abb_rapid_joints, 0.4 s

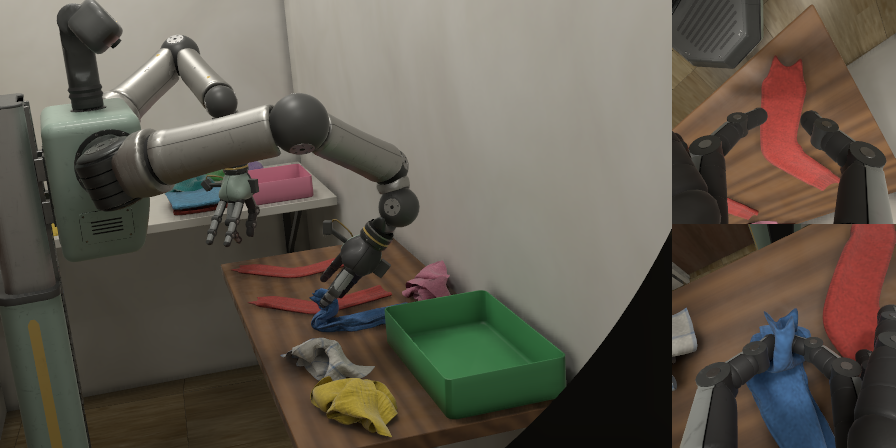R joints 108 34 -132 87 -75 55 69, 434 -229 55, -60 27 -75, 44 90 -3, 1, tips 0 -12 144, 23 87 142, 0 7 145, -23 78 145. L joints 123 44 -119 140 -69 11 46, 363 194 93, 0 -1 -100, 72 70 -1, 30, tips 0 25 145, 23 -103 129, 0 -23 147, -23 -100 131. Torso joints 648. Base. Camera -3 -1859 686, 27 92 -27, 95 -30 -9
T_ROB_R: MoveAbsJ [107.6,33.6,-131.8,86.8,-74.7,55.4,69.0], vmax, fine, tool0;
T_ROB_R: g_MoveTo 1.1;
T_ROB_R: Set_thumb [0.0,-11.7,143.5];
T_ROB_R: Set_index [23.0,86.6,141.5];
T_ROB_R: Set_middle [0.0,7.1,144.7];
T_ROB_R: Set_ring [-23.0,78.0,144.8];
T_ROB_L: MoveAbsJ [123.1,44.4,-119.5,140.1,-68.7,10.7,45.8], vmax, fine, tool0;
T_ROB_L: g_MoveTo 30.5;
T_ROB_L: Set_thumb [0.0,24.9,144.9];
T_ROB_L: Set_index [23.0,-103.0,128.7];
T_ROB_L: Set_middle [0.0,-23.3,146.8];
T_ROB_L: Set_ring [-23.0,-100.3,131.3];
Set_torso [648.2];
Set_base [0.0,0.0,0.0];

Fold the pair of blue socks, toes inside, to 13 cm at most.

T_ROB_R: MoveAbsJ [104.7,24.0,-141.3,74.0,-77.7,68.1,55.3], vmax, fine, tool0;
T_ROB_R: g_MoveTo 0.0;
T_ROB_R: Set_thumb [0.0,-5.9,141.3];
T_ROB_R: Set_index [23.0,86.8,141.4];
T_ROB_R: Set_middle [0.0,-1.3,141.1];
T_ROB_R: Set_ring [-23.0,78.6,144.6];
T_ROB_L: MoveAbsJ [123.1,44.5,-119.5,140.2,-68.7,10.7,45.8], vmax, fine, tool0;
T_ROB_L: g_MoveTo 30.1;
T_ROB_L: Set_thumb [0.0,24.5,144.9];
T_ROB_L: Set_index [23.0,-102.2,128.6];
T_ROB_L: Set_middle [0.0,-23.6,146.8];
T_ROB_L: Set_ring [-23.0,-103.5,129.0];
Set_base [0.1,0.1,0.0];
